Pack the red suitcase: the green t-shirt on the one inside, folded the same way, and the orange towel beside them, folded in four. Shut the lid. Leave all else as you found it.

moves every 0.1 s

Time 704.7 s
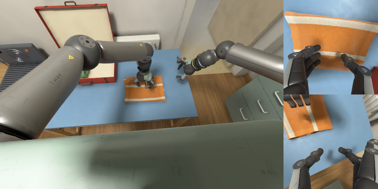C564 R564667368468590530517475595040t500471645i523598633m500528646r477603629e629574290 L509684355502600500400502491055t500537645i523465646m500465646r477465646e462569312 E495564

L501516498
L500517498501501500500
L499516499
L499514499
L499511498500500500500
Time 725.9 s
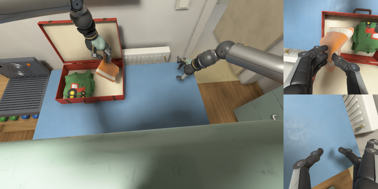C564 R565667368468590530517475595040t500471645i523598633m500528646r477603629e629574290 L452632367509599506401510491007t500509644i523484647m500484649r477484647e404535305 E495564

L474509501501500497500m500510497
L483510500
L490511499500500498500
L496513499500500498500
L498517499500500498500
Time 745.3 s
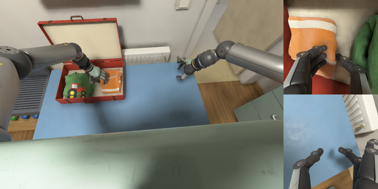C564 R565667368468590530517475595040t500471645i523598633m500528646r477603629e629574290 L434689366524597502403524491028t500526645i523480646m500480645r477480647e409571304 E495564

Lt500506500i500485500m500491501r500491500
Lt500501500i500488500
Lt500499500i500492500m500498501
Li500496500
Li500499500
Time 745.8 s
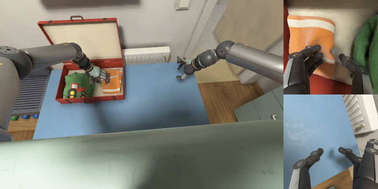C564 R565667368468590530517475595040t500471645i523598633m500528646r477603629e629574290 L434689366524597502403524491043t500531645i523465646m500471647r477471647e409571304 E495564

Li500501500
L498498498500500502500i500502501
L496497498500500504500i500503501
L496496499500500505500i500504500
L496495498500500505500i500505500
L496494498500501505500
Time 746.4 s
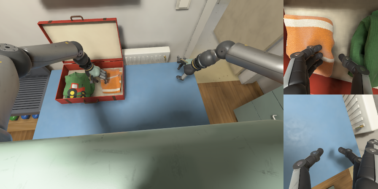C564 R565667368468590530517475595040t500471645i523598633m500528646r477603629e629574290 L433688366517598502402517491042t500531645i523469647m500471647r477471647e410569305 E495564

L496494498500500504500
L498496499
hold
hold
hold
hold
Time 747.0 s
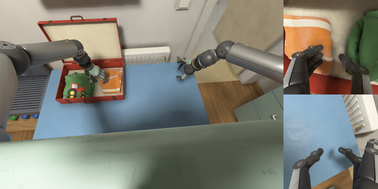C564 R565667368468590530517475595040t500471645i523598633m500528646r477603629e629574290 L432686366514599502401514491042t500531645i523471647m500471647r477471647e410568305 E495564

L498493498
L495486498
L493480499
L493477498
L492474497501500499500
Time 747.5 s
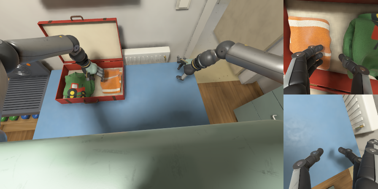C564 R565667368467590530517475595040t500471645i523598633m500528646r477603629e629574290 L429679366514599502401514491042t500531645i523471647m500471647r477471647e405563304 E495564

L492472497503500498500e481479492
L490471496504500498500
L490471495504501498500
L490471494504501498500
L489473494504500497500
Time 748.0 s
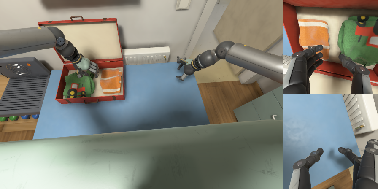C564 R565667368468590530517475595040t500471645i523598633m500528646r477603629e629574290 L425664364517598509402518493042t500531645i523471647m500471647r477471647e392552297 E495564

L488476494504500496500
L488479493504501497500
L490482493504501497500
L492486495503500497500
L495492496
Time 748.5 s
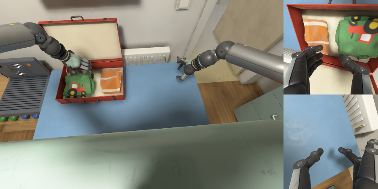C564 R565667368468590530517475595040t500471645i523598633m500528646r477603629e630574290 L419654361523596516403524495042t500531645i523471647m500471647r477471647e381547287 E495564

hold
hold
hold
hold
L502499499500497500500t500502500i500498500m500498500r500498500
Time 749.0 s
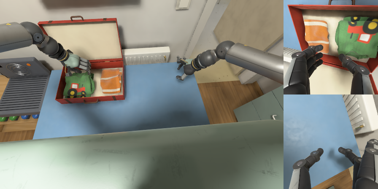C564 R565667368468590530517475595040t500471645i523598633m500528646r477603629e629574290 L419653361523596516403524495042t500531645i523471647m500471647r477471647e381547287 E495564

L505499500499494501500t500505500i500495500m500495500r500495500
L507500500499493501500t500509500i500491500m500491500r500491500
L508500501499492501500t500511500i500489500m500489500r500489500
L508500500499490501500t500512500i500488500m500488500r500488500
L509500500499490501500m500492500
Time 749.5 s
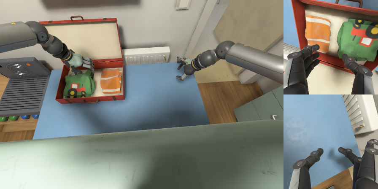C564 R565667368468590530517475595040t500471645i523598633m500528646r477603629e629574290 L422653362519597517405522480064t500541645i523460647m500460647r477460647e382548288 E495564

L510501500498489501500e509500511
L511502501498489501500
L511502502499488501500
L512503501498487501500
L511503501498487501500
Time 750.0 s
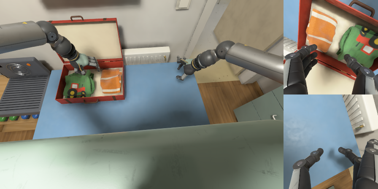C564 R565667368468590530517475595040t500471645i523598633m500528646r477603629e629574290 L428655363514598517411520459073t500546645i523455647m500456647r477455647e386548292 E495564

L512503502498486502500
L513504501498486502500
L514504501498485502500
L513504502498485501500
L513505502498485501500
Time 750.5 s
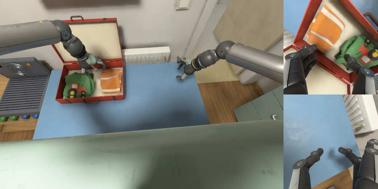C564 R565667368468590530517475595040t500471645i523598633m500528646r477603629e629574290 L434657364507598516423515438073t500546645i523455647m500456647r477455647e393552298 E495564

L513506502498485501500
L513505503498484500500
L513506502497484499500e519506512
L514506503498485498500
L515507503498485497500
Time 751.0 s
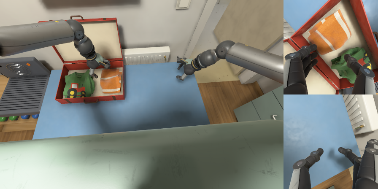C564 R565666367468590530517475595040t500471645i523598633m500528646r477603629e629574290 L442660366503599512447512416073t500546645i523455647m500456647r477455647e401555303 E495564

L514508502498485497500
L514508502498485497500
L514508503498485497500
L513510502498486498500
L512511502498487498500
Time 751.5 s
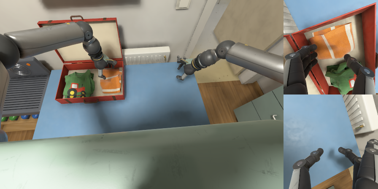C564 R565666368468590530517475595040t500471645i523598633m500528646r477603629e629574290 L450666368505599509473510404073t500546645i523455647m500456647r477455647e409561306 E495564

L510512502498487497500
L508512502498487497500
L507512501499488498500
L506513500499488498500
L504515500498491498500
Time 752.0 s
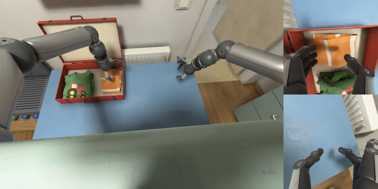C564 R565666368468590530517475595040t500471645i523598633m500528646r477603629e629574290 L455673370507599507497507400073t500546645i523455647m500456647r477455647e415568307 E495564

L503516501498493499500
L502519500498495500500
L502521500498496500500
L502521500498496499500
L501518499499496499500
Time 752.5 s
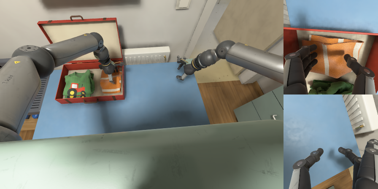C564 R565666367468590530517475595040t500471645i523598633m500528646r477603629e629574290 L456684371508600503507502400073t500546645i523455647m500456647r477455647e425575308 E495564

L500511499
hold
L499499499500500500500
hold
hold
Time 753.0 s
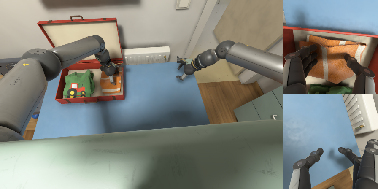C564 R565666368467590530517475595040t500471645i523598633m500528646r477603629e629574290 L456687371509600503509502400073t500546645i523455647m500456647r477455647e427577308 E495564

L499505498500500502500
L499510498500500504500
L500507498
hold
Lt500501500
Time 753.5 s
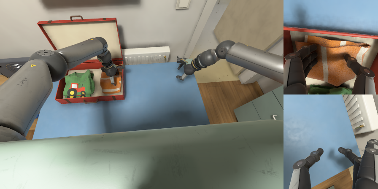C564 R564666368467590530517475595040t500471645i523598633m500528646r477603629e629574290 L456689371505600502509502400073t500546645i523455647m500456647r477455647e431579309 E495564

Lm500499500
L499501498
L499503498
L499505498
L499505498
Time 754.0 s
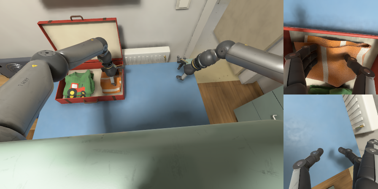C564 R565666368467590530517475595040t500471645i523598633m500528646r477603629e629574290 L456690371505600502509502400073t500546645i523455647m500456647r477455647e432580309 E495564

Lt500501501
Lr500499500
Lt500502501m500498500
hold
Li500499500
L499503497
Lr500498500
hold
Lt500502500m500498500
hold
Li500498500
hold
Lt500505500i500495500m500494500r500495500
L499502496t500509500i500491500m500490500r500491500
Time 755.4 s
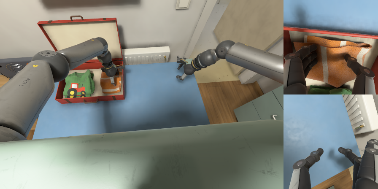C564 R564666368467590530517475595040t500471645i523598633m500528646r477603629e629574290 L456690371505600502509502400074t500547645i523455647m500455646r477455646e433580309 E495564

Lt500514499i500486499m500485499r500486499
L499502496t500517499i500485499m500483499r500484499
Lt500516498i500487498m500485499r500486499
Lt500513498i500491499m500489499r500489499
Lr500492499
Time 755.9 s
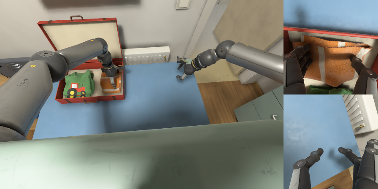C564 R565666368467590530517475595040t500471645i523598633m500528646r477603629e629574290 L456690371505600503509502400108t500563644i523437645m500437646r477440646e431580309 E495564

Li500499500m500498499r500495499
Lt500501499i500498500m500496499r500495499
Lt500489502i500505501m500503501r500503501
Lt500480502i500510502m500508502r500508501
Lt500474502i500514502m500512502r500512502
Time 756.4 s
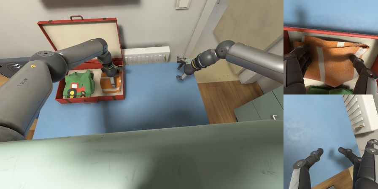C564 R565666368467590530517475595040t500471645i523598633m500528646r477603629e629574290 L456690371505600503509502400103t500558645i523439646m500438646r477440646e431580309 E495564

Li500511502
hold
Lt500493500
Lt500498500i500502500r500504500
Lt500502500i500501500m500501500r500503500
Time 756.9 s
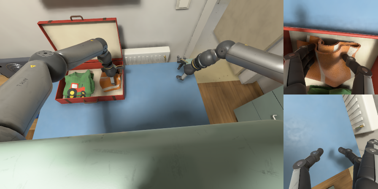C564 R565666368467590530517475595040t500471645i523598633m500528646r477603629e629574290 L456690371505600503509503400077t500541646i523448648m500446648r477447647e431580309 E495564

L499500497t500505499i500500499
L499495497t500506499
L499489496m500500499r500501499e498491503
L499483496500500500500t500504500
L500479498501500500500t500508500m500502500
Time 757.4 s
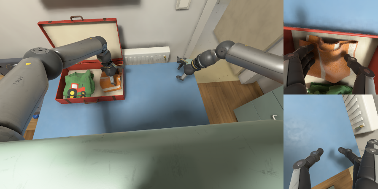C564 R565667368467590530517475595040t500471645i523598633m500528646r477603629e629574290 L456688370505600503509502400082t500546645i523448647m500447647r477448647e428576309 E495564

L499479497503500500500t500511500i500497500m500498500r500496500
L499479497504500500500t500511500i500495500m500496500r500495500
L499482497504500500500
L500486498503500500500
hold
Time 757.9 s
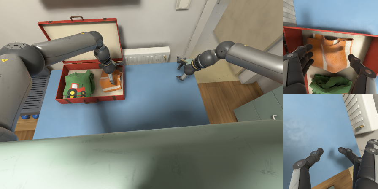C564 R565667368467590530517475595040t500471645i523598633m500528646r477603629e629574290 L457677370504599509509509401097t500558645i523444647m500443647r477444647e417571308 E495564

hold
hold
L499499498
hold
hold
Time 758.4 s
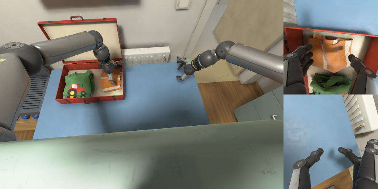C564 R565667368467590530517475595040t500471645i523598633m500528646r477603629e629574290 L456677369504599509509509401098t500558645i523443647m500443647r477444647e417571307 E495564

hold
L500500501502500500500
L500501503504500500500
L500504504506500500500
L500507504508500500500
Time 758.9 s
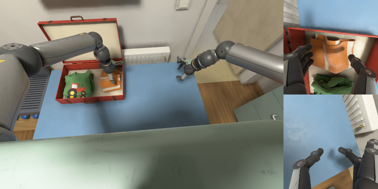C564 R565667367467590530517475595040t500471645i523598633m500528646r477603629e629574290 L457677371504599513509513401098t500558645i523443647m500443647r477444647e416572307 E495564

L499510504509501500500
L499511503509501500500
L499512500507500500500
L499512499505499500500
L500513499
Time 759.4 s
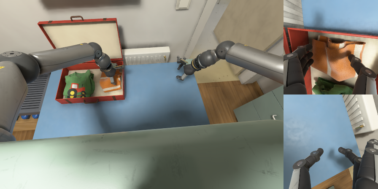C564 R565667368468590530517475595040t500471645i523598633m500528646r477603629e629574290 L457684373504596527509527404098t500558645i523443647m500443647r477444647e412576304 E495564

L500512499
L499507499
hold
hold
L499501499
L500502499t500501499
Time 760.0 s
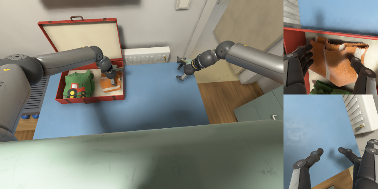C564 R565667368467590530517475595040t500471645i523598633m500528646r477603629e629574290 L457687373504596528509527404097t500558645i523443647m500443647r477444647e414578303 E495564

hold
hold
L499500499
Lt500502500
hold
L499501499
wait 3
L500501496t500502501
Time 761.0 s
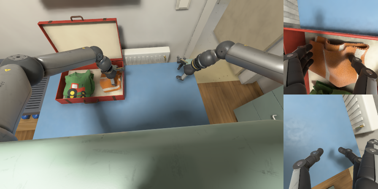C564 R565667368467590530517475595040t500471645i523598633m500528646r477603629e629574290 L457688373504596527509527404097t500558645i523443647m500443647r477444647e414579304 E495564

L500501493e498499500
L500501490e496498499
L500501489
L500500488t500504500
L499500487t500503499
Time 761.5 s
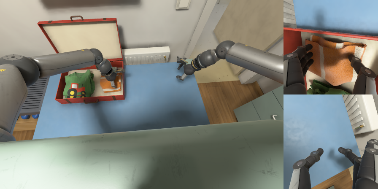C564 R565667368467590530517475595040t500471645i523598633m500528646r477603629e629574290 L457688368504596528509527404098t500559646i523443647m500443647r477444647e411578303 E495564

L499500486t500503499
L499500487
L500500488
L499499490
L499499491
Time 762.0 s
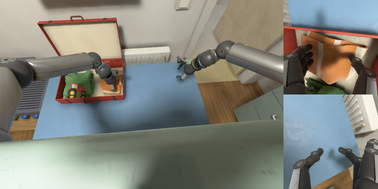C564 R565667368467590530517475595040t500471645i523598633m500528646r477603629e629574290 L457688362504596528509527404099t500560645i523443647m500443647r477444647e407578300 E495564

L499499493t500501500
L499500496
L499499498t500500499
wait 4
Lt500500501
hold
hold
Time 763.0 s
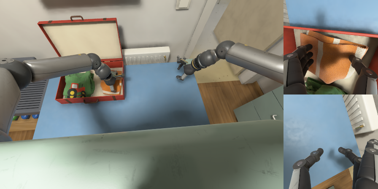C564 R565667368467590530517475595040t500471645i523598633m500528646r477603629e629574290 L457688361504596528509527404099t500559645i523443647m500443647r477444647e406578299 E495564

L499490501t500499501
L499480502
L499472501501501499500e492484502
L497468499500501498500e488481500
L492464499500501497500e483480496
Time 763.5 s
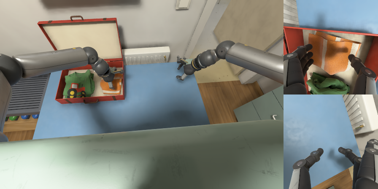C564 R565667368467590530517475595040t500471645i523598633m500528646r477603629e629574290 L456677362505596528508528404098t500558646i523443647m500443647r477444647e401572299 E495564

L487463499500501496500t500500499
L482464498500501494500
L478468498500502493500
L475473497501502493500
L474478497501502492500
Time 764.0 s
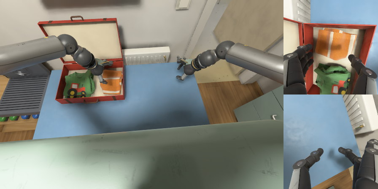C564 R565667368467590530517475595040t500471645i523598633m500528646r477603629e629574290 L447660361516594529509528404098t500558645i523443647m500443647r477444647e387563291 E495564

L475482498501502493500
L479487498500502494500
L488492498e492495492
L496497499e499496500
hold
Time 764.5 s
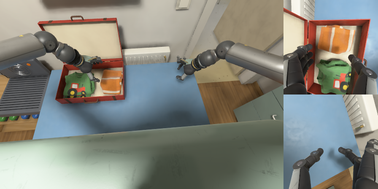C564 R565667368468590530517475595040t500471645i523598633m500528646r477603629e630574290 L439654361525592529509527404098t500558645i523443647m500443647r477444647e380560284 E495564

hold
hold
hold
L502501499t500496500i500503500m500503500r500504500
L505503501499500501500t500493500i500506500m500506500r500507500
L507504502498500502500t500490500i500509500m500509500r500510500
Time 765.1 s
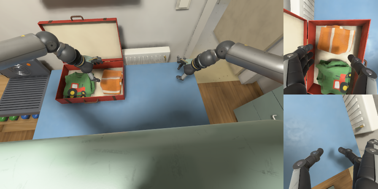C564 R565666368468590530517475595040t500471645i523598633m500528646r477603629e630574290 L440655361524593528509527404093t500556645i523446647m500446647r477447646e381560285 E495564

L507504502497499503500t500490500i500511500m500511500r500511500
L507504502497499503500t500492500i500511500m500511500r500512500
L508505502497499502500t500494500i500511500m500512500r500512500
L508506502497499502500t500494500i500511500m500512500r500512500
L508507502497500503500t500493500i500512500m500512500r500512500
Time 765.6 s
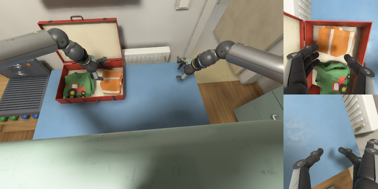C564 R565667368468590530517475595040t500471645i523598633m500528646r477603629e629574290 L444658362520595523509522403066t500545645i523462647m500462647r477464647e387561291 E495564

L508508502497500503500t500492500i500512500m500512500r500512500
L508508502496499503500t500491500i500512500m500512500r500512500
L508509501496499504500t500489500i500512500m500512500r500511500
L508509501496499504500t500488500i500506500m500506500r500505500
L507509501497500503500t500488500i500506500m500506500r500504500
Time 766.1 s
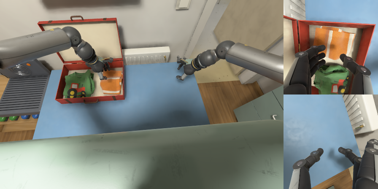C564 R565667368468590530517475595040t500471645i523598633m500528646r477603629e629574290 L447662364514598517509516402039t500534645i523477647m500478647r477479647e396563298 E495564

L506510500497500502500t500488500
L506511500498500502500t500498499i500503499m500503499
L505511500498499502500t500494498i500506498m500505498r500505499
L505510500498499502500t500498500i500501500m500501500r500501500
L505510500498500502500t500497500
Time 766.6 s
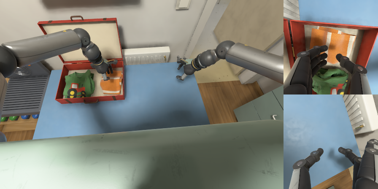C564 R565667368468590530517475595040t500471645i523598633m500528646r477603629e629574290 L451669365509599511509510401021t500523644i523484646m500484646r477483646e404566303 E495564

L504511500498500502500t500497501
L504511500498500502500t500498500i500501500m500501500r500501500
L503510499t500492498i500505499m500505499r500504499e514504506
L502509499499500501500t500499500i500499500m500499500r500499500e514501507
L502508500499500501500t500500501i500498500m500498500e514503506
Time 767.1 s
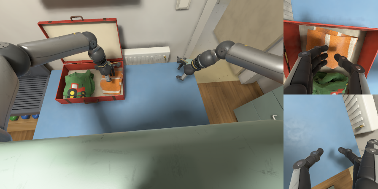C564 R565667368468590530517475595040t500471645i523598633m500528646r477603629e629574290 L453675365506599508509507401015t500518644i523485646m500485646r477484646e411568306 E495564

L501507500499500501500e513506505
L501507498499500501500e511508503
L500506498499500501500e511505504
L500503499e508502503
Le505501502
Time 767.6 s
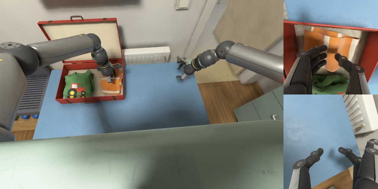C564 R565667367467590530517475595040t500471645i523598633m500528646r477603629e629574290 L454679365505600506509505401020t500520645i523482647m500482646r477482646e415570307 E495564

hold
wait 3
L499502498
L499505498499500501500
L500508499
L500510499498500501500
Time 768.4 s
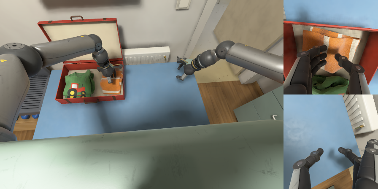C564 R565667368468590530517475595040t500471645i523598633m500528646r477603629e629574290 L454680365504600505509505400020t500520645i523482647m500482646r477482646e417572307 E495564

L500511499498500501500
L499509499499500502500
L499508499
L499507498499500501500
hold
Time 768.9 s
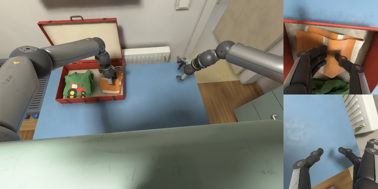C564 R565667368467590530517475595040t500471645i523598633m500528646r477603629e629574290 L454686365501600502509502400020t500520645i523482646m500482646r477482646e422575308 E495564

L500501499
hold
hold
L499503498
L499506498
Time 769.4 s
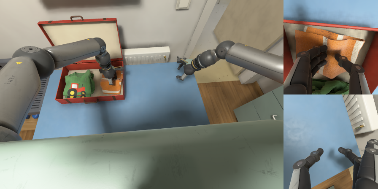C564 R565667368467590530517475595040t500471645i523598633m500528646r477603629e629574290 L454687365501600502509502400020t500520645i523482646m500482646r477482646e423575308 E495564

L499505499m500499501
Lr500499501
hold
Li500499501
Lm500498501
Lr500498501
hold
L498501498500499500500
L497501498500498500500r500498501
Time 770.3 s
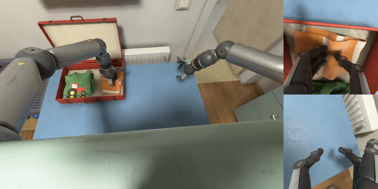C564 R565667368467590530517475595040t500471645i523598633m500528646r477603629e629574290 L454688365501600502509502400019t500520645i523482647m500482647r477483646e424576308 E495564

L494501499500498500500
L492501499500497500500m500498500r500498501
L490501499500497500500
L490501499500497500500
L489501500500496500500i500499500
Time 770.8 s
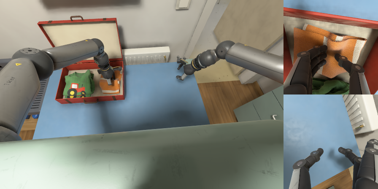C564 R564667368467590530517475595040t500471645i523598633m500528646r477603629e629574290 L451688366501600502514502401020t500520645i523482647m500482646r477481647e422576308 E495564

L489500500500496500500
L490500499500497500500
L492501499500497500500t500501499m500499501
L493501498
Lr500500499
